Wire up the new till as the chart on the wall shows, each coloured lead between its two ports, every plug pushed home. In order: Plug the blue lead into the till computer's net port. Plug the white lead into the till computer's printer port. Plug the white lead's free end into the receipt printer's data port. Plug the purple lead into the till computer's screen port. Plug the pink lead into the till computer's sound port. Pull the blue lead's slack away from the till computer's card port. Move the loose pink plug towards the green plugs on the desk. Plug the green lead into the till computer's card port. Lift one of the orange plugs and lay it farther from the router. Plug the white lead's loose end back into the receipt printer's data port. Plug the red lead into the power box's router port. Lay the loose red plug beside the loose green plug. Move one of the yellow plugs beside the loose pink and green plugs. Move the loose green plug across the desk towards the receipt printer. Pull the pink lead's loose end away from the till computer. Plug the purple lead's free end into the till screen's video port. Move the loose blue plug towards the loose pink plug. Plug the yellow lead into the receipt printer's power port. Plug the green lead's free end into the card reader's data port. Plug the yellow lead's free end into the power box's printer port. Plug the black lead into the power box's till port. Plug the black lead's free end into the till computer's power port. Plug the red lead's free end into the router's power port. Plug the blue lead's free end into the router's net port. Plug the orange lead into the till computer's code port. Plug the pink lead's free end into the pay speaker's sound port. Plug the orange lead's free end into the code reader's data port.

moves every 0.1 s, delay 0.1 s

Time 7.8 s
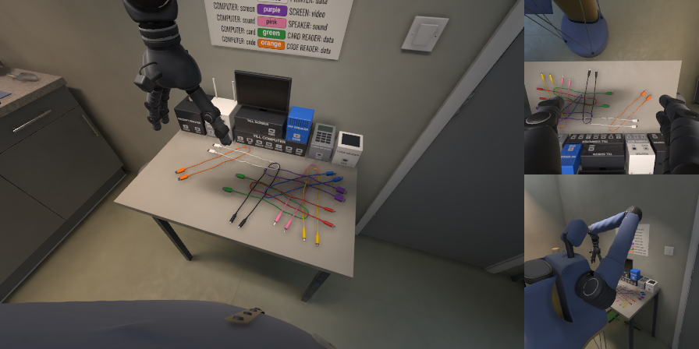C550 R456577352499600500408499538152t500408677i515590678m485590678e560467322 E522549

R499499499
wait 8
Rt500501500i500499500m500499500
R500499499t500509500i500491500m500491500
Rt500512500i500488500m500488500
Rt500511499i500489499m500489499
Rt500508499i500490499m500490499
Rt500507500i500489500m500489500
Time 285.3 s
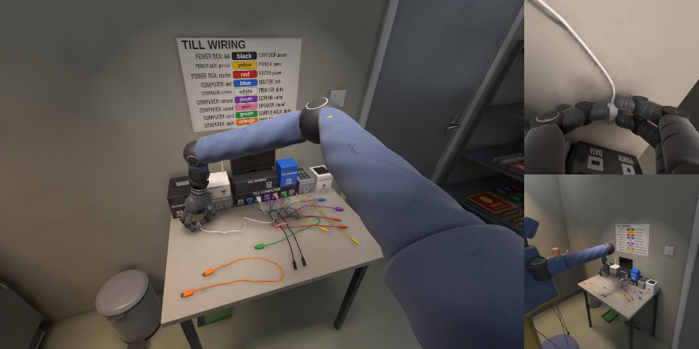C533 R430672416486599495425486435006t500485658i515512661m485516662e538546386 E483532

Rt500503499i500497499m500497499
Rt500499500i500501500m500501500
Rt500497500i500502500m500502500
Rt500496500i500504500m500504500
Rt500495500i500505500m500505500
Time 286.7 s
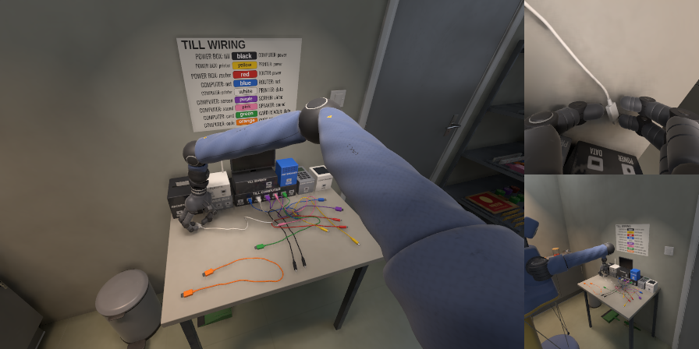C533 R430672416486599495425486435022t500477659i515522660m485522660e538546386 E483532

R500488494502498500500
R501484493503494499500t500504500i500496500m500496500
R500480495507484498500t500503498i500498499m500498499
R499480498511477498500t500503500i500497500m500497500
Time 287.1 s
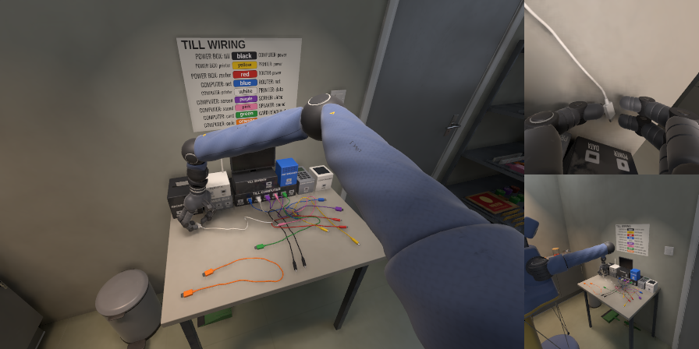C533 R430667414487599497430489430018t500479659i515520660m485520660e538541386 E483532

R499483498510478499500t500501499i500498499m500498499e493475495
R500489499507485499500t500505498i500495498m500495498e498485497
R500494499504492500500t500500499i500499500m500499500e499495499
R500498500t500504498i500497499m500496499
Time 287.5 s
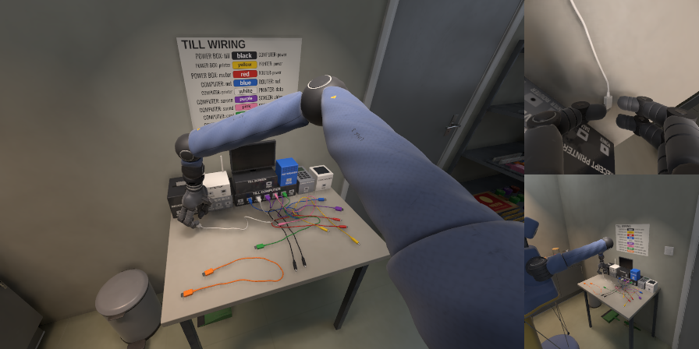C533 R430661415488599507452500412011t500483657i515516659m485516659e538532385 E483532

Rt500499502i500500502m500500502
Rt500502500i500498500m500498500
Rt500498502i500501501m500501501
Rt500499501
Rt500499501
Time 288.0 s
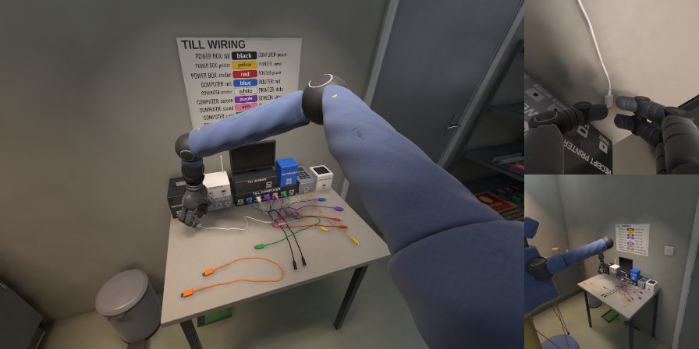C533 R430661415488599507452500412011t500482658i515516660m485516660e538532384 E483532

hold
R499499498
R498503498500500499500
R498508498499501498500
R497512498499501497500
R497513498499501498500
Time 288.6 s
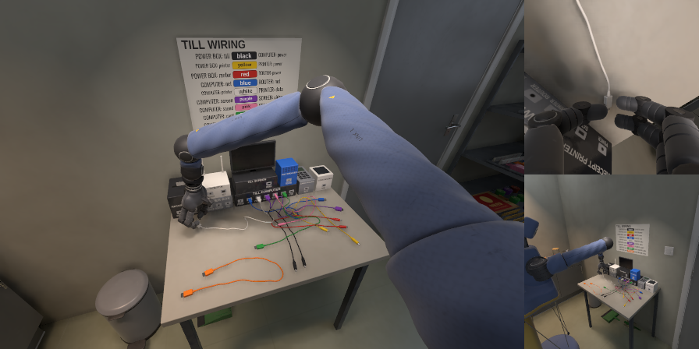C533 R430664414489599506452500413011t500482658i515516660m485516660e535534384 E483532

R498511498
R499508498
R500507499
R500507499500500499500
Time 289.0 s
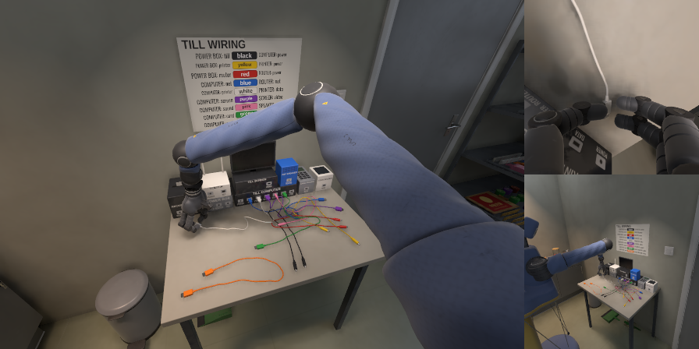C533 R429668414491599505451500413011t500482658i515516660m485516660e533538385 E483532

R500505500
R499504500500500500500
R501503502
R502502503
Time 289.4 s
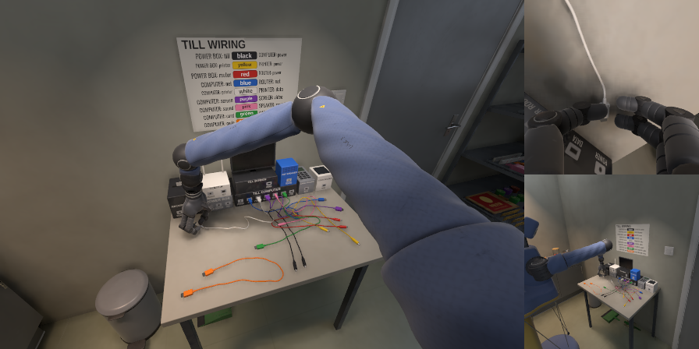C533 R429671414491600505451500413011t500482658i515516660m485516660e533539385 E483532

R502502503
R501502502
R501501502499500501500
R502500503498500501500
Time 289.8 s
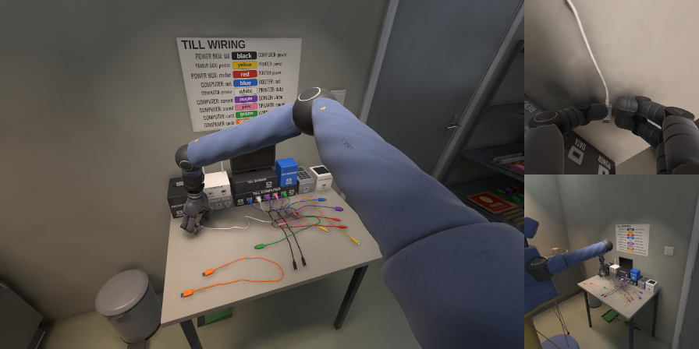C533 R430672416491599505451500413010t500484657i515516660m485516660e533540385 E483532

R503500503
R502501503498500501500t500498502
R501502502498500501500
R501502502497500501500t500497503
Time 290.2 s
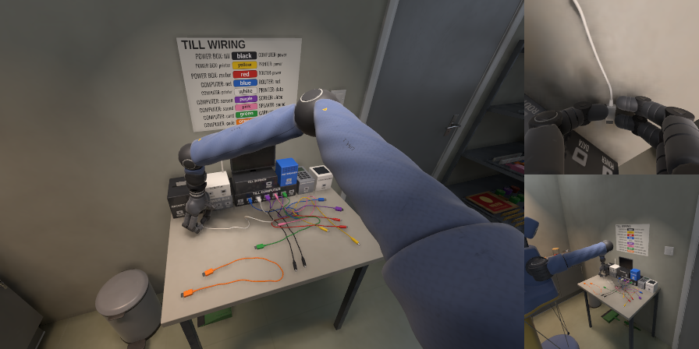C533 R431672418489599502451497413009t500484657i515516660m485516660e535541386 E483532

R501503501498500501500
R500504501498500501500t500496504e502506501
Re498503500
R500504499t500495505
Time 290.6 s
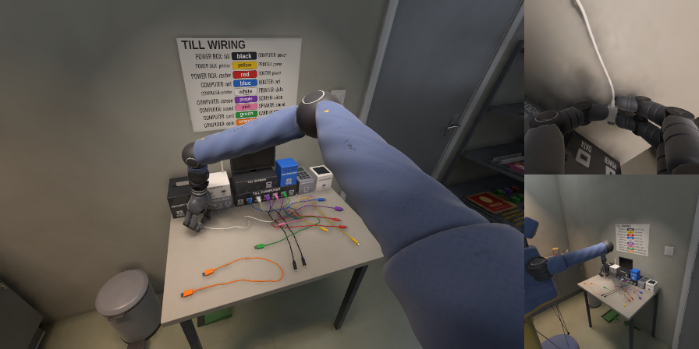C533 R431673419488599499451493413010t500484657i515516660m485517660e535542386 E483532

hold
Rt500495505
Rt500495505m500498500
Rt500499501m500499500
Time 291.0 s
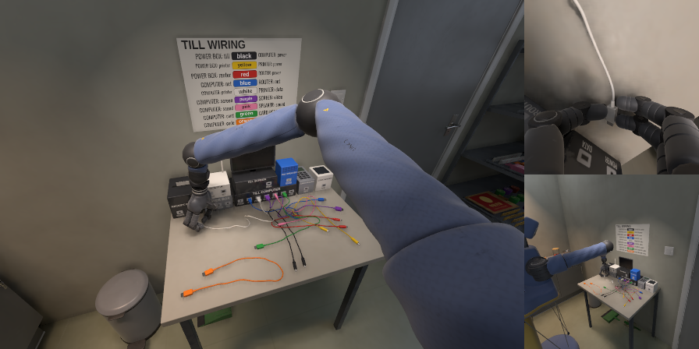C533 R432673419488599499451493413013t500480660i515516660m485516660e535542386 E483532

Rt500501499
hold
Ri500496500
Rt500501499i500495500
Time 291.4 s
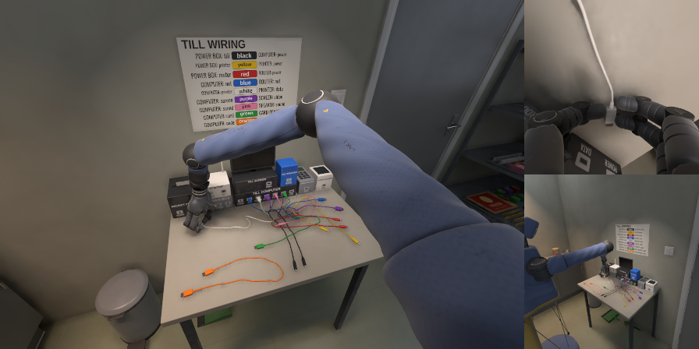C533 R432674418488599499451493413013t500481660i515516660m485516660e535542386 E483532

hold
Ri500495500
Ri500495500
Ri500499500
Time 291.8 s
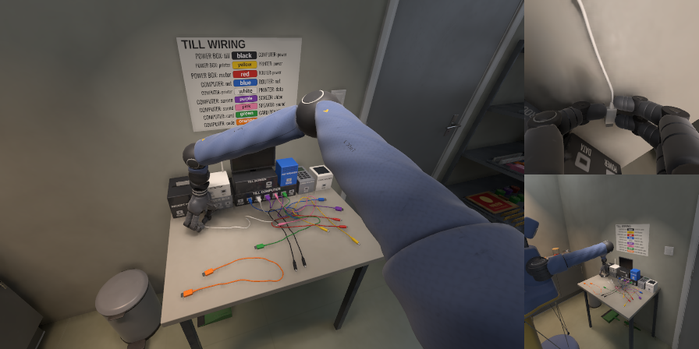C533 R432674418488599499451493413010t500481659i515511660m485516660e535542386 E483532

Rt500503498i500499499m500498499
Rt500505498i500498499m500497499
hold
Ri500498499
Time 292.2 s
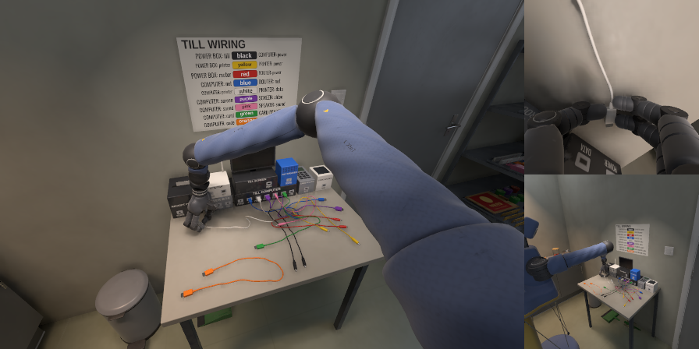C533 R432674418488599499451493413008t500482659i515510660m485516660e535542386 E483532

hold
hold
R500496499
R499492499500501500500
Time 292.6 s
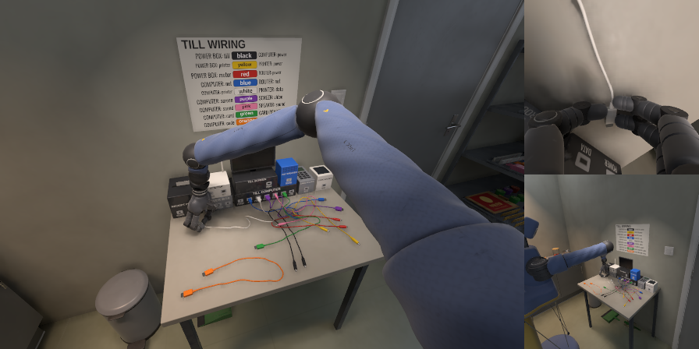C533 R432674418488599499451493413008t500483659i515510660m485516660e535542386 E483532

R499485497500503501500m500497499
R498479495500507501500t500503498i500497498m500496498
R496475492500516502500t500504498
R494476489500525503500
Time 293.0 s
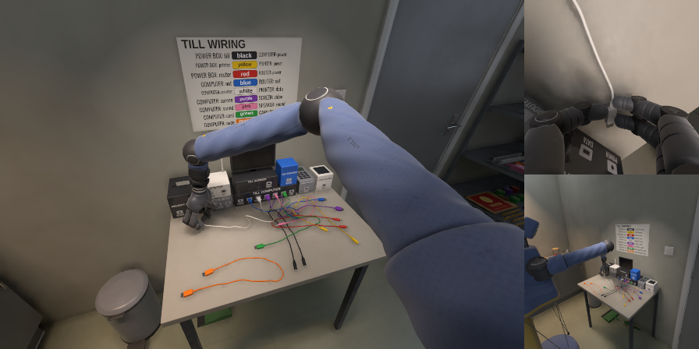C533 R431667417487599500445492417006t500484658i515510660m485515660e539539385 E483532

R493483488500533505500t500504498i500496498m500495498e515507502
R493491490500537506500e515513503
R492499496501532505500t500505497i500495497m500494497e507517503
R492505504501524503500e499516502
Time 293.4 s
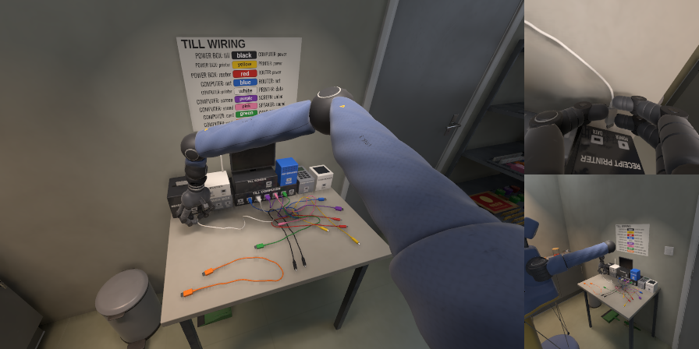C533 R428662414481598508413487452006t500484658i515510660m485515661e545543387 E483532

R492510509500514502500t500506497i500494497m500493497e492515501
R493510513
R496507511501501500500
R498504506t500508497i500493496m500492496
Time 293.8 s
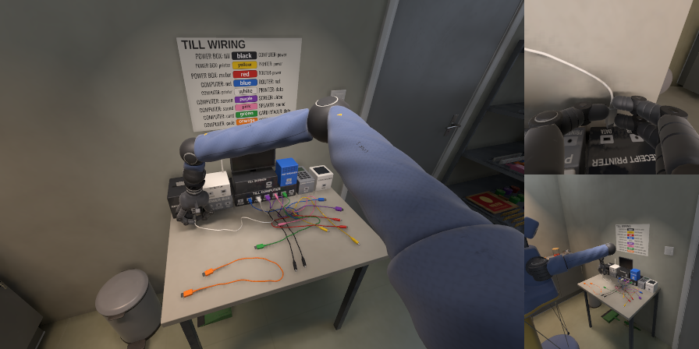C533 R426666418480597511407485468006t500484658i515510660m485515661e542547387 E483532

R499501502
Rt500509496i500492495m500491495
hold
hold
Rt500510494i500490494m500489494
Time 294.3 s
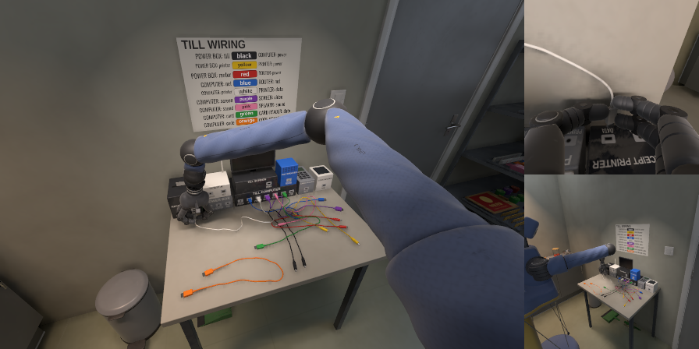C533 R425667420481597512406486468006t500485658i515510661m485516661e542547387 E483532

hold
hold
R501499496499497500500t500511494i500489494m500488494
R504499493499493500500
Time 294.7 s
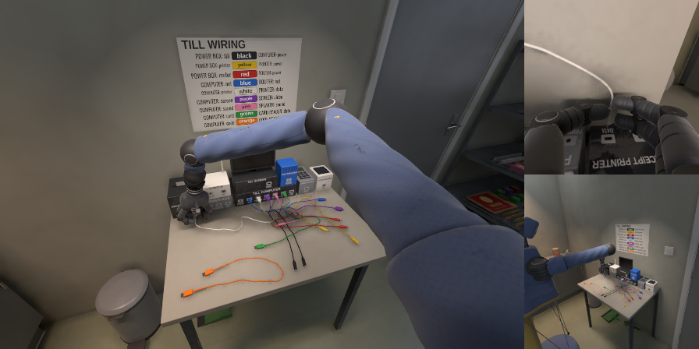C533 R426667419480597512407485466005t500485658i515510661m485516661e542547387 E483532

R507500489498487499500t500512493i500488493m500487493
R510500487497482498500
R510502487497482498500t500513492i500487492m500486492
R509504488498484499500e504498500
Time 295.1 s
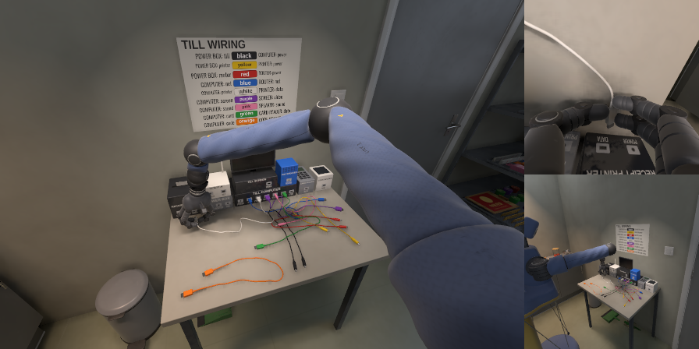C533 R429667415481598504416486447005t500485658i515510661m485515661e545546387 E483532

R506507491499489499500
R503508494499494499500
R500507497
R500505499
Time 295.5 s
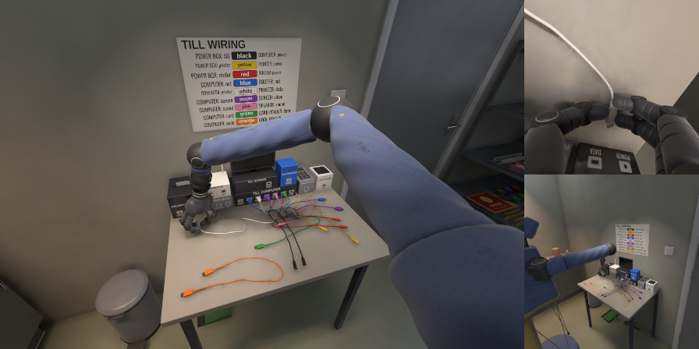C533 R431671412481598501423486438005t500485658i515510661m485515661e545546387 E483532

Rt500509495i500493494m500491494
Rt500499499i500503498m500499497
Rt500493501i500511499m500505498
Rt500491502i500512500m500506499
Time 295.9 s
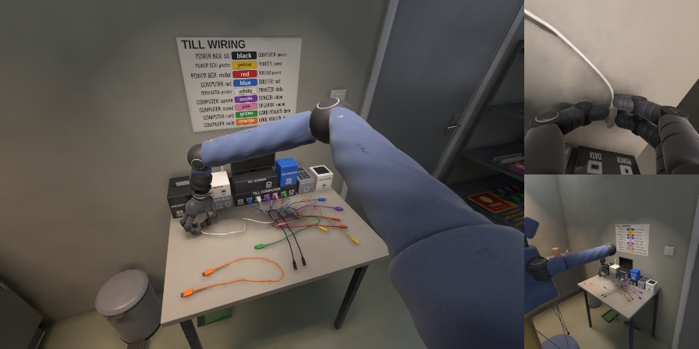C533 R431672412481598501423486438009t500483657i515513659m485516660e545547387 E483532

Rt500492502m500507500
Rt500497500i500504500m500503500
Rm500501500
hold
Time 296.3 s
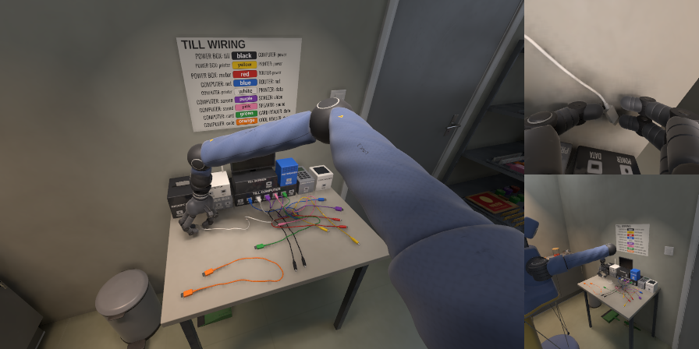C533 R431672412481598501423486438023t500476658i515522660m485522660e545547387 E483532

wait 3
R499496498
R499492498
R500486499501500499500t500503499i500498499m500498499
R500481499503500497500t500504500i500497500m500497500
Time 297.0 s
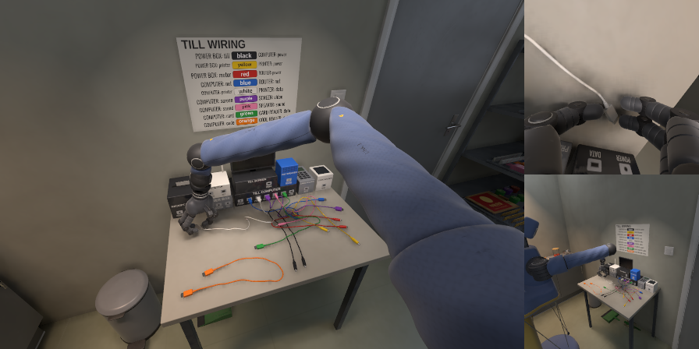C533 R431670412482598501422486439023t500477658i515522660m485522660e545545387 E483532

R499479498505500494500t500504500i500495500m500496500
R498480497506500492500t500501500i500499500m500499500
R498485498505500493500t500505497i500496498m500496498e479481495
R498490499504500496500t500499500i500499500m500499500e486489497
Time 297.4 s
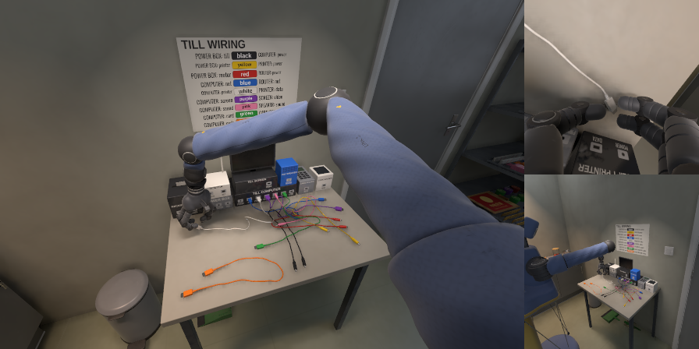C533 R431662412489599507422496438016t500480658i515518660m485519659e539537385 E483532

R500495499502500498500t500504498i500495498m500496498e493497499
Rt500500502i500499501m500499501
R500499499500500499500t500503500i500498500m500498500
Rt500499502i500501502m500500502
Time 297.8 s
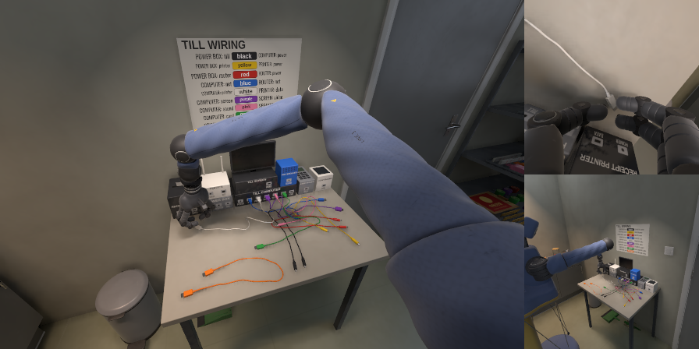C533 R431661412492599510422500438010t500483657i515515659m485516659e537536385 E483532

Rt500503499i500497500m500498500
Rt500499501i500501501m500500501
hold
hold
R499504499500488500500
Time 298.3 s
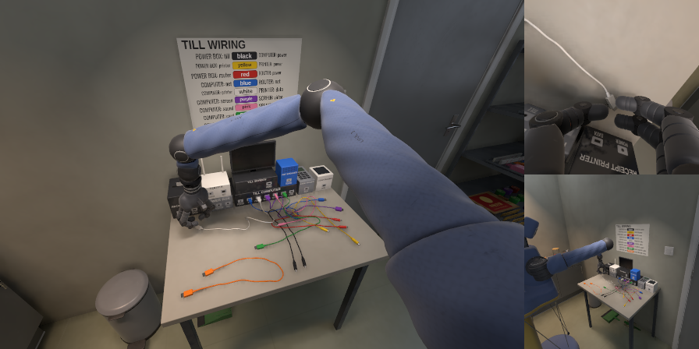C533 R431661412492599510422500438010t500483658i515516660m485516660e537535385 E483532

R498509498499475500500
R498513498499468499500e493500499
R498514498499469499500
R498512497500480500500
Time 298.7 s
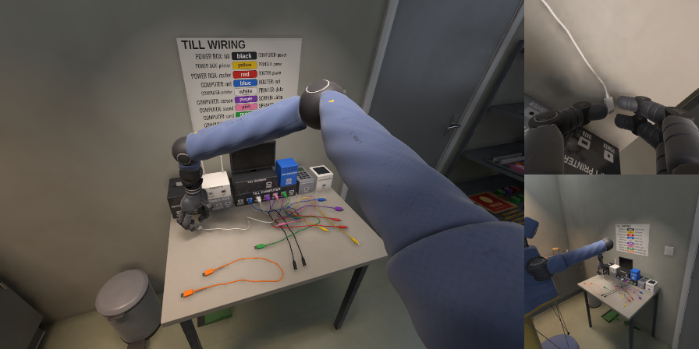C533 R430665412491599506448500415010t500483658i515516660m485516660e535535384 E483532

R499509498500492500500
R500507499
R500507500
R500506500
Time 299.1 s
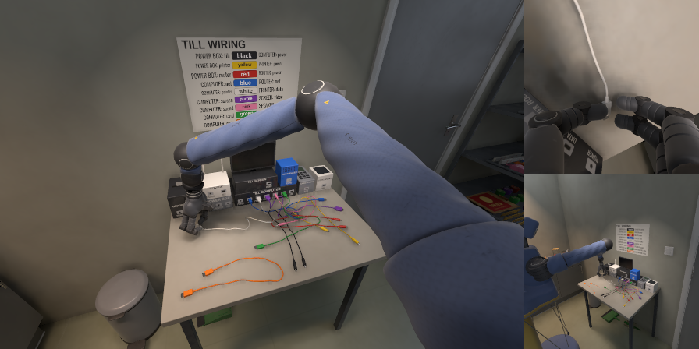C533 R431669412491599504459500409010t500483658i515516660m485516660e534537385 E483532

R500504501
R501503502
R501503502
R502502503
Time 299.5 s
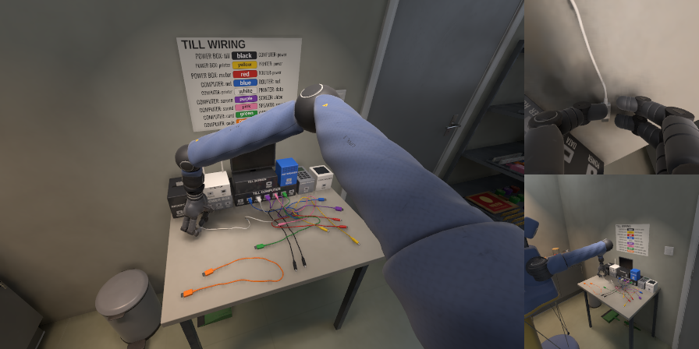C533 R431672413491599504459500409010t500483658i515516660m485516660e534538385 E483532

R501501503500500501500
R501500503499500501500t500499501
R502500503
R502501504499500500500t500498502
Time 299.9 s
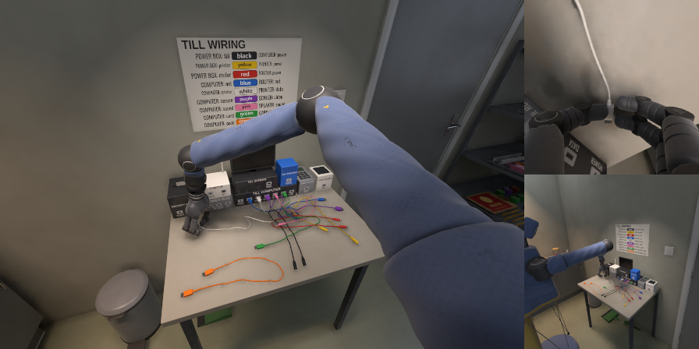C533 R432672414490599503459499409009t500484657i515516660m485516660e535539385 E483532

R501501504499500500500
R501502502499500501500t500497503
R500502501499500501500t500496503
hold
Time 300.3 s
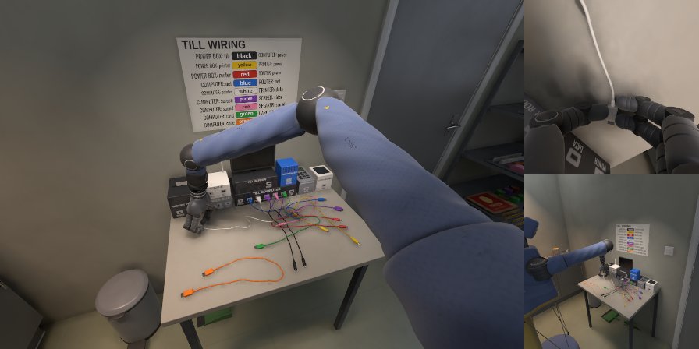C533 R432672416489599502459497409009t500485657i515516660m485517660e536540386 E483532

R500502500t500495504
hold
hold
Rt500501500
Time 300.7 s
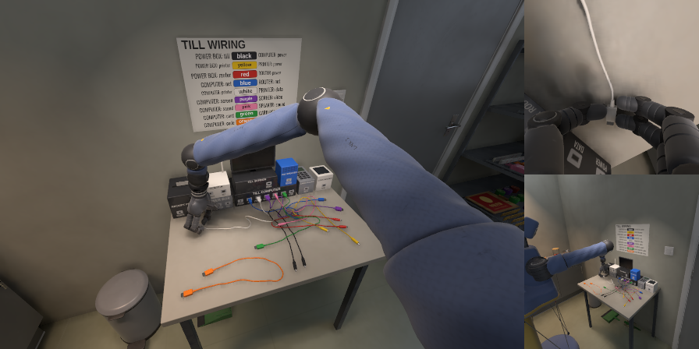C533 R432673416489599501459497409014t500480660i515516660m485516660e536541386 E483532

R499498498500500500500t500502498
hold
hold
hold
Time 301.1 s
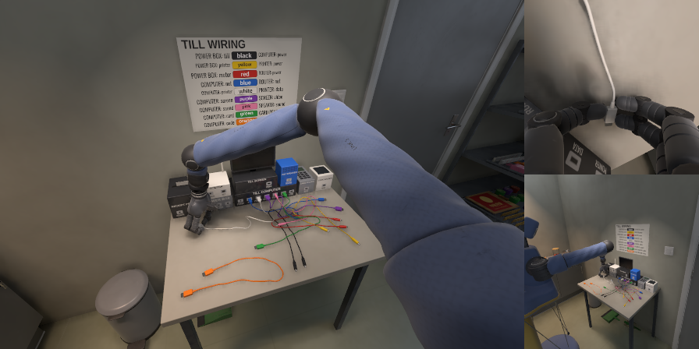C533 R432673416489599501459497409012t500482659i515516660m485516660e536540385 E483532

Rt500501500
hold
R501499499
R501500499
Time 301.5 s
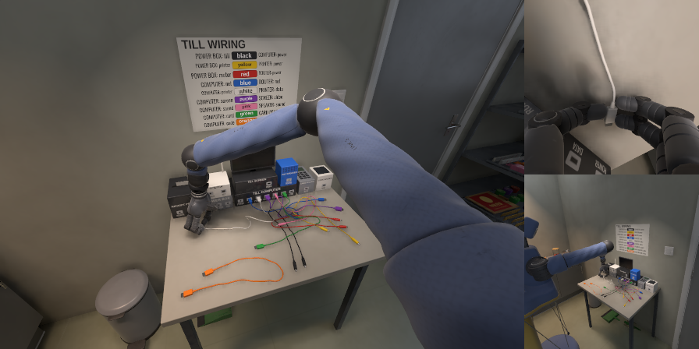C533 R432673416489599501459496409011t500482659i515516660m485516660e536540385 E483532

hold
hold
hold
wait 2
Rt500497500i500503500m500503500
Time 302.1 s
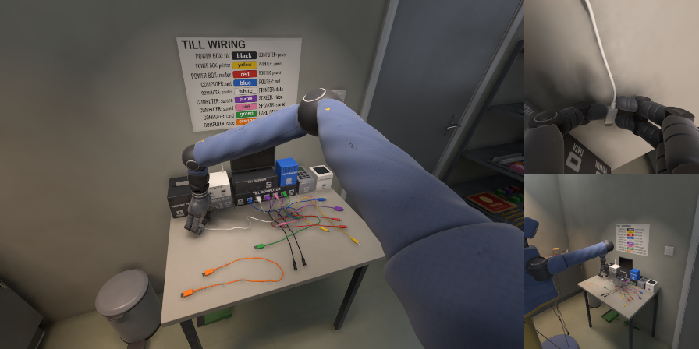C533 R433674416489599501459496409011t500482659i515516660m485516660e536541386 E483532

hold
Ri500502500m500504500
Rm500501500
R499496499
